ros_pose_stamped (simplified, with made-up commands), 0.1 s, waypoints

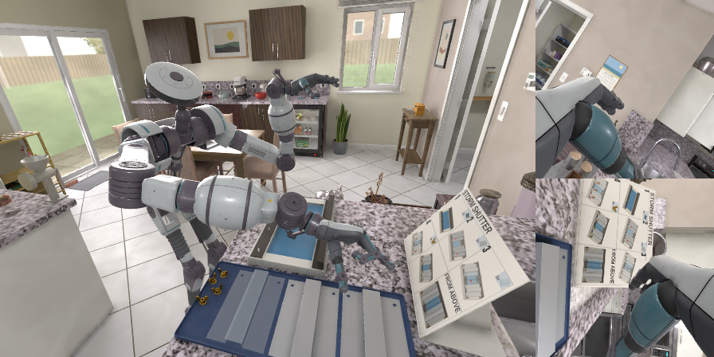R 1056 -260 207, 72 -43 -54, 57 81 12, 85, tips 21 -14 152, 21 129 153, 9 54 93. L 654 374 564, 91 -35 -24, -42 -85 -33, 119, tips 21 14 152, 30 -130 154, 6 -130 154. Base. Camera 1141 -798 731, -52 74 -44, 83 56 -5
right_pose: {position: {x: 1.0563, y: -0.2599, z: 0.2066}, orientation: {x: 0.294, y: 0.828, z: -0.093, w: 0.469}}
right_gripper: {position: 0.0853}
right_thumb: {thumb_x: 0.0214, thumb_y: -0.0139, thumb_z: 0.1518}
right_index: {index_x: 0.0214, index_y: 0.1292, index_z: 0.1526}
right_middle: {middle_x: 0.0088, middle_y: 0.0544, middle_z: 0.0931}
left_pose: {position: {x: 0.6538, y: 0.3736, z: 0.5639}, orientation: {x: 0.738, y: -0.275, z: 0.616, w: 0.008}}
left_gripper: {position: 0.1190}
left_thumb: {thumb_x: 0.0214, thumb_y: 0.0135, thumb_z: 0.1519}
left_index: {index_x: 0.0299, index_y: -0.1296, index_z: 0.1536}
left_middle: {middle_x: 0.0058, middle_y: -0.1301, middle_z: 0.1545}
base: {forward: 0.0000, left: 0.0000, turn_left: 0.000}

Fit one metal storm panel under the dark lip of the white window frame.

right_pose: {position: {x: 1.0552, y: -0.2673, z: 0.2042}, orientation: {x: 0.316, y: 0.828, z: -0.099, w: 0.453}}
right_gripper: {position: 0.0862}
right_thumb: {thumb_x: 0.0212, thumb_y: -0.0135, thumb_z: 0.1519}
right_index: {index_x: 0.0213, index_y: 0.1294, index_z: 0.1526}
right_middle: {middle_x: 0.0088, middle_y: 0.0544, middle_z: 0.0930}
left_pose: {position: {x: 0.6540, y: 0.3734, z: 0.5641}, orientation: {x: 0.739, y: -0.274, z: 0.616, w: 0.008}}
base: {forward: 0.0003, left: 0.0008, turn_left: 0.000}
